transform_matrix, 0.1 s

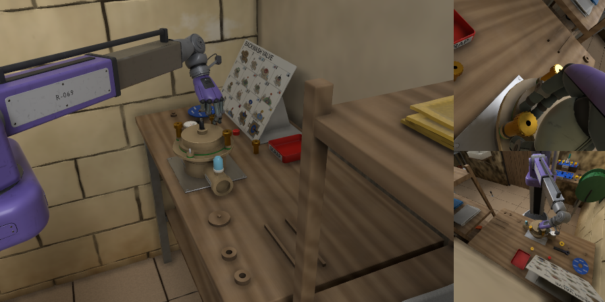R 715 200 146, 0 9 -100, -7 -99 -9, 30, tips 15 24 122, 24 69 123, 6 69 123, -8 28 66, -18 31 58. Base. Camera 89 -831 694, 48 73 -49, 83 -56 -4
matrix: 0.998 -0.067 -0.004 0.715 -0.067 -0.993 0.093 0.200 -0.010 -0.093 -0.996 0.146; gripper: 0.030; thumb: 0.015 0.024 0.122; index: 0.024 0.069 0.123; middle: 0.006 0.069 0.123; ring: -0.008 0.028 0.066; little: -0.018 0.031 0.058
base: 0.000 0.000 0.000

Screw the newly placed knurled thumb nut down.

matrix: 0.891 0.451 -0.043 0.715 0.453 -0.888 0.079 0.199 -0.002 -0.090 -0.996 0.146; gripper: 0.034; thumb: 0.015 0.023 0.122; index: 0.024 0.071 0.123; middle: 0.006 0.075 0.122; ring: -0.008 0.030 0.074; little: -0.018 0.032 0.065
